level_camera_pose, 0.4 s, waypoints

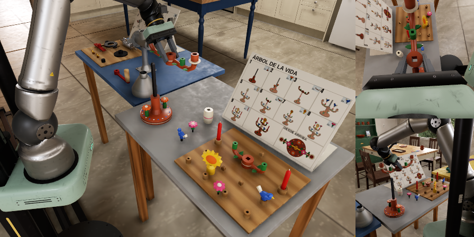R -29 415 924, 41 77 -50, -78 0 -63, 38. Base. Camera 1514, 0 60 80, 100 1 0
R493604481541577450422500437038 B500500500

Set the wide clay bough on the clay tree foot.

R477602491541577451423500436028
